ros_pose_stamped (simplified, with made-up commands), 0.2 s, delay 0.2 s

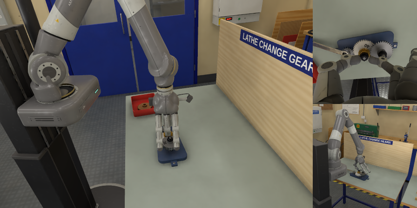R 460 46 82, 0 0 -100, 9 -100 0, 19, tips 0 -23 158, 30 125 157, 0 20 160, -30 125 157. Base. Camera 544 -642 619, -15 85 -51, 99 12 -9
pose: {position: {x: 0.4599, y: 0.0460, z: 0.0815}, orientation: {x: 0.999, y: 0.046, z: 0.002, w: 0.002}}
gripper: {position: 0.0191}
thumb: {thumb_x: 0.0000, thumb_y: -0.0228, thumb_z: 0.1580}
index: {index_x: 0.0303, index_y: 0.1245, index_z: 0.1569}
middle: {middle_x: 0.0000, middle_y: 0.0197, middle_z: 0.1601}
ring: {ring_x: -0.0303, ring_y: 0.1245, ring_z: 0.1572}
base: {forward: 0.0000, left: 0.0000, turn_left: 0.000}

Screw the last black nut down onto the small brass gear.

pose: {position: {x: 0.4610, y: 0.0464, z: 0.0816}, orientation: {x: 0.869, y: 0.494, z: -0.001, w: 0.001}}
gripper: {position: 0.0193}
thumb: {thumb_x: 0.0000, thumb_y: -0.0231, thumb_z: 0.1579}
index: {index_x: 0.0303, index_y: 0.1238, index_z: 0.1576}
middle: {middle_x: 0.0000, middle_y: 0.0191, middle_z: 0.1601}
ring: {ring_x: -0.0303, ring_y: 0.1244, ring_z: 0.1573}
